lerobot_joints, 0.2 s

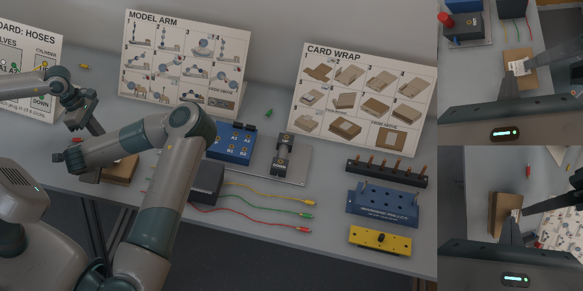R joints 108 -4 -115 117 -124 73 29, 543 132 67, 60 14 -79, 77 18 62, 0. L joints 79 51 -79 107 -81 68 -23, 595 170 69, 5 -50 -86, -97 -23 7, 0. Torso joints 612. Base. Camera -330 -611 1488, 59 26 -77, 44 -90 4
{"right_j1.pos": 107.7, "right_j2.pos": -3.7, "right_j3.pos": -115.2, "right_j4.pos": 117.3, "right_j5.pos": -124.4, "right_j6.pos": 73.0, "right_j7.pos": 29.1, "right_grip.pos": 0, "left_j1.pos": 78.7, "left_j2.pos": 51.4, "left_j3.pos": -79.2, "left_j4.pos": 107.3, "left_j5.pos": -81.1, "left_j6.pos": 67.5, "left_j7.pos": -23.4, "left_grip.pos": 0, "t1.pos": 612.2, "forward.pos": 0.0, "left.pos": 0.0, "turn_left.pos": 0.0}

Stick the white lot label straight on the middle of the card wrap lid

{"right_j1.pos": 106.8, "right_j2.pos": -4.0, "right_j3.pos": -115.8, "right_j4.pos": 117.5, "right_j5.pos": -125.4, "right_j6.pos": 73.4, "right_j7.pos": 29.9, "right_grip.pos": 0, "left_j1.pos": 78.5, "left_j2.pos": 51.3, "left_j3.pos": -79.3, "left_j4.pos": 107.9, "left_j5.pos": -81.5, "left_j6.pos": 67.2, "left_j7.pos": -22.8, "left_grip.pos": 0, "t1.pos": 612.2, "forward.pos": 0.0, "left.pos": 0.0, "turn_left.pos": 0.0}
